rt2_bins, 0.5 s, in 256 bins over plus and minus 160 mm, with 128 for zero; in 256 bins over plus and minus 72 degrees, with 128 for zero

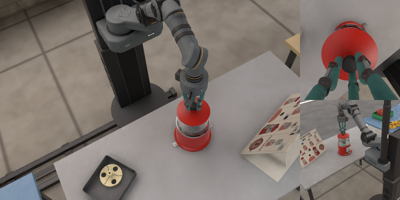R 620 52 271, 0 0 -100, -5 -100 0, 31. Base. Camera 1151 -306 1305, -52 18 -83, 47 87 -11

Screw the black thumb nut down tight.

0 129 128 128 128 129 128 172 128 128 128
